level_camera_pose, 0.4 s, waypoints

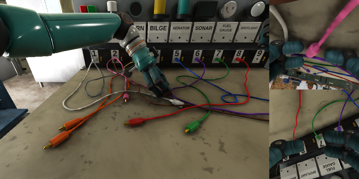R 343 58 312, 0 74 68, -93 -25 27, 26, tips 0 -22 129, 12 21 131, -12 21 131. L 99 185 327, 58 74 -34, 32 17 93, 26, tips 0 22 129, 12 -21 130, -12 -21 130. Base. Head 0 29. Camera 192, 0 48 88, 100 0 0
R586515328500574568407475527026t500500500i500500500m500500500 L525546332558574466532517593026t500500500i500500500m500500500 B500500500 E500500

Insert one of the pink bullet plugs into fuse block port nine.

R586515328501573568407475528026 L524547332558574467532517593019t500496500i500504501m500504500
